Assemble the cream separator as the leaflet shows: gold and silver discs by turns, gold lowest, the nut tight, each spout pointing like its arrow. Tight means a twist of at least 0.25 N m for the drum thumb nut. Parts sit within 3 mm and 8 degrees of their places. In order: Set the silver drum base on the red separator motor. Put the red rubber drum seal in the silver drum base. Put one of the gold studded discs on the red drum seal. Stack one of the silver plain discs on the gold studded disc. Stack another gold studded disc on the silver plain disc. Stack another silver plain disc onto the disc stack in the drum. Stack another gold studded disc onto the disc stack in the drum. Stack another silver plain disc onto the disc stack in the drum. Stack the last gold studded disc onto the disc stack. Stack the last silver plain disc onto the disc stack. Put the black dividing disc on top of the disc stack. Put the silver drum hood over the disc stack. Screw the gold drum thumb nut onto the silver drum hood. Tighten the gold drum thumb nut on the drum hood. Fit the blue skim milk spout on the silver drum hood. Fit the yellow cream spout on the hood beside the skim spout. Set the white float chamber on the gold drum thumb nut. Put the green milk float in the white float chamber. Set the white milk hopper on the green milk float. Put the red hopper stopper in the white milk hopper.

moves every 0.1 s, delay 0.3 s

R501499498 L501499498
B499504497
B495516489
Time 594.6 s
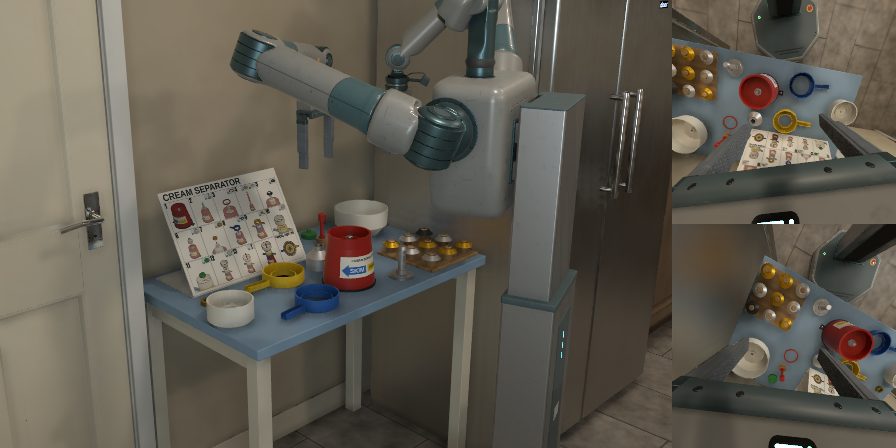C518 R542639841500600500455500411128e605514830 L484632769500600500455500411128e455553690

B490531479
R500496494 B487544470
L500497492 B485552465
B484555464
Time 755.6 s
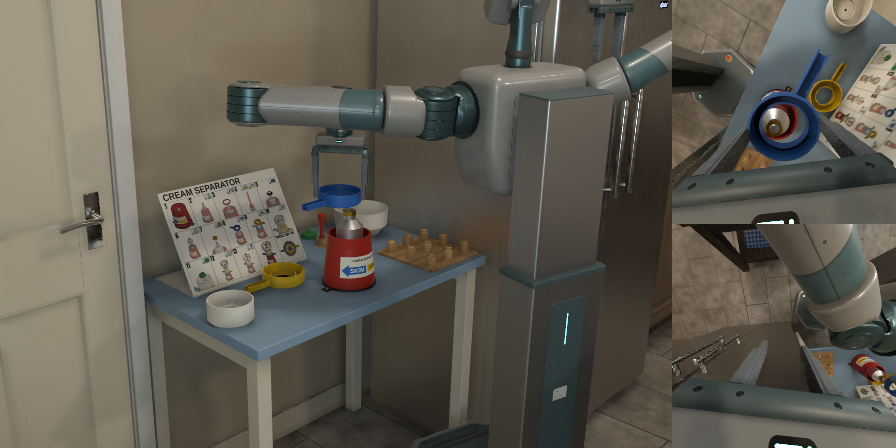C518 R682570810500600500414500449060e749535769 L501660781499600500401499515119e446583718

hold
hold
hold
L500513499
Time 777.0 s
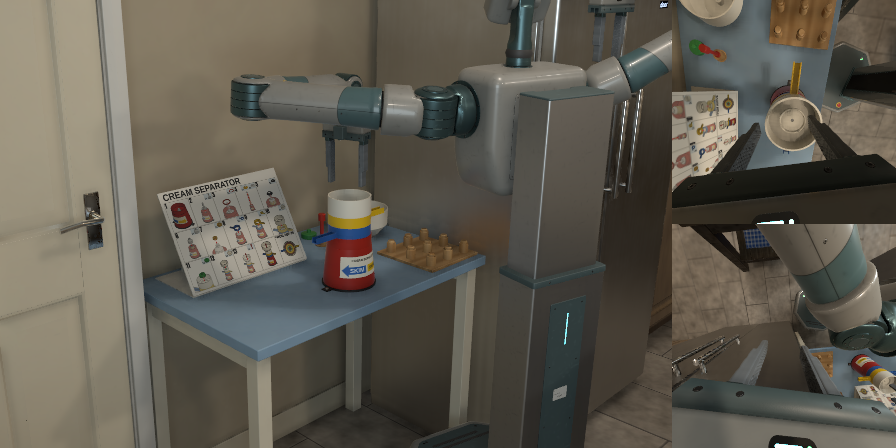C518 R683569809500600500414500449060e749534768 L504651792501600500582499443086e447581727

L477515566501531501500
L478517565501529501500
L478520565501528501500
L478523565501528501500
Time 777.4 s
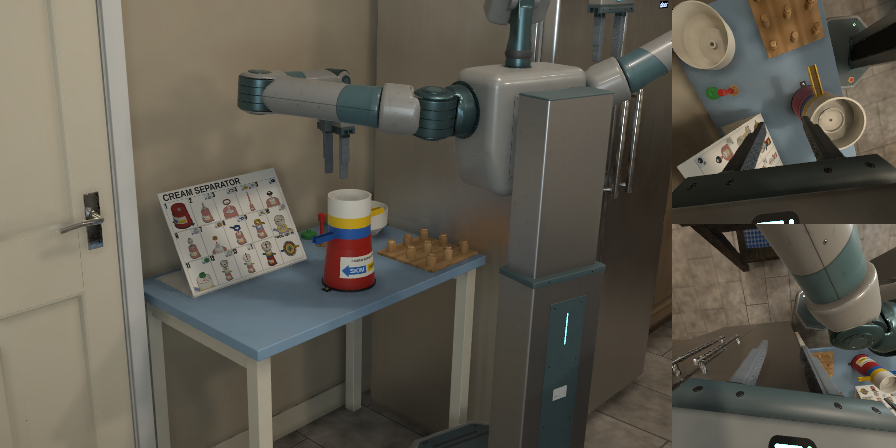C518 R682570810500600500414500449060e749535768 L495653817501600498547498412068e450581746

L478524565502528501500
L478526564502528500500e523514547
L478527562502529500500
L478529561501530501500
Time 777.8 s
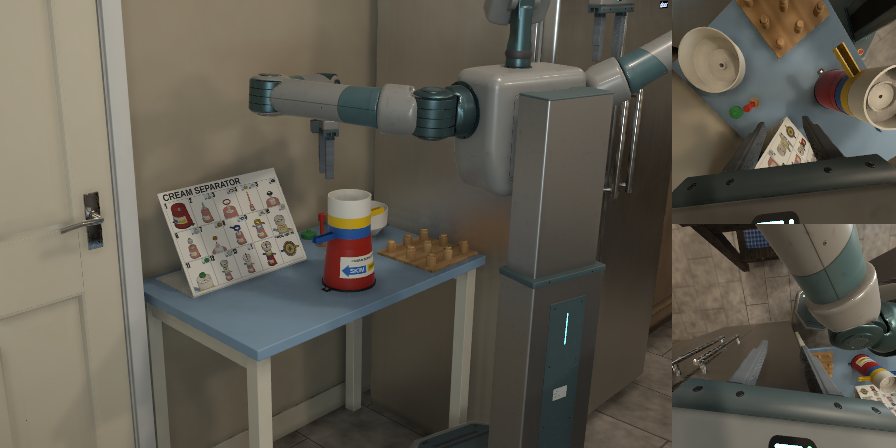C518 R683570810500600500414500449060e749535768 L488660839501600498516498401068e456586762

L479531561501531501500
L480533558501534501500
L481533556502536501500
L484532545502535501500
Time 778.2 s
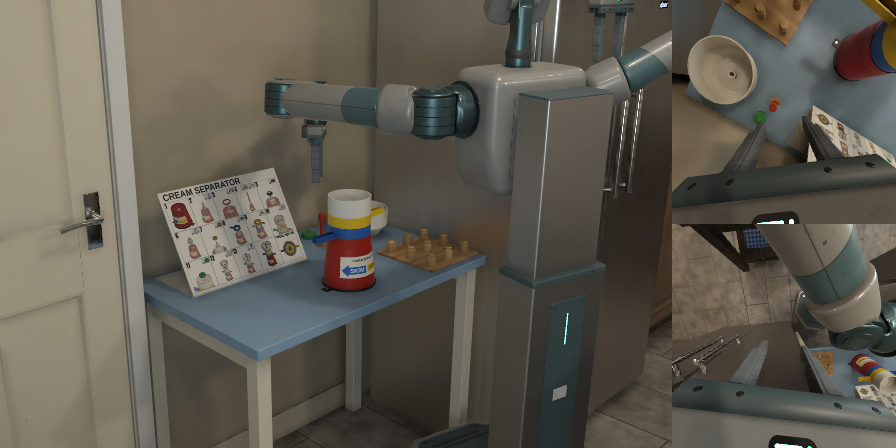C518 R683570810500600500414500449060e749535768 L482668858501600498486498401068e463590774

L487530534502532501500
L492522519502522502500
L495512508501512502500
L497504502
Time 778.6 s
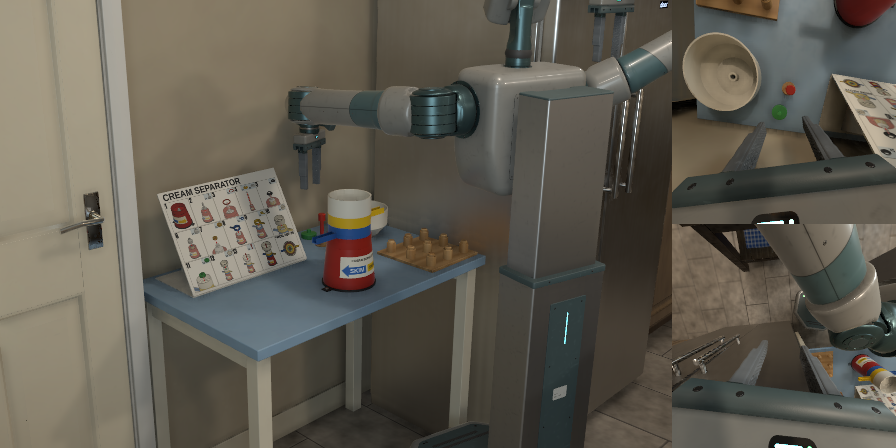C518 R683570810500600500414500449060e749535768 L476679876501600498449499414068e477598791

hold
hold
L500500499501500500500
hold
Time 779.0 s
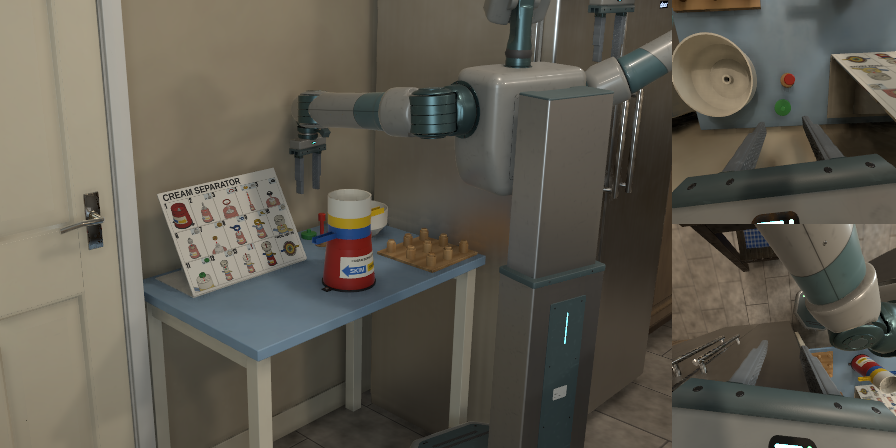C518 R683570810500600500414500449060e749535768 L474683879499600499436499423068e483601796

L500499498
hold
hold
R500500498 L500500498
R500505498e500505503 L500505499e503506503
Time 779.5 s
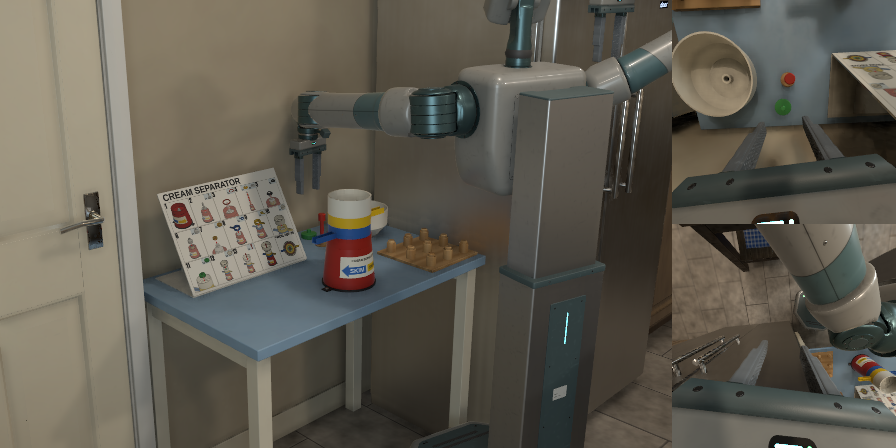C518 R683570810500600500414500449060e749535768 L474684880499600499436499423068e483601796

R500513498e500513503 L500513499e503514503
R499522498e500521503 L500522499e503523503
R499529499e500526503 L500529499e503529502
R499532499e501528503 L500532498e503531502
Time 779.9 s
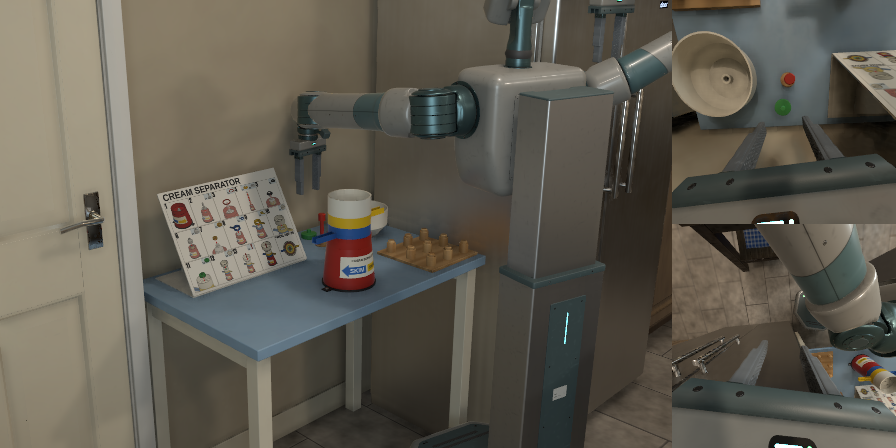C518 R683571810500600500414500449060e749535768 L474685879499600500436499423068e483602796

R500530498e501527502 L500530498e503530502
R500525498e500524501 L500525498e503527502
R500522498e499523501 L500522498e502525502
R500523498e499524502 L500523498e502525502
